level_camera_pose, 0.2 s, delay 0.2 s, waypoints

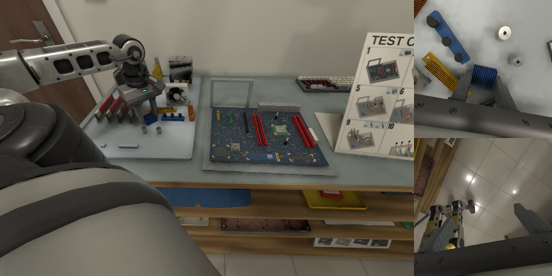R 515 101 -196, 0 100 0, 69 0 -72, 110. L -195 353 457, 0 100 0, -72 0 -70, 39. Base. Head 46 45. Camera 373, 0 70 71, 100 0 0
R629525201500600500569500428110 L451588364500600500428500430039 B500500500 E500500

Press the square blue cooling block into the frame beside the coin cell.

L452586364500600500428500430000 E499500
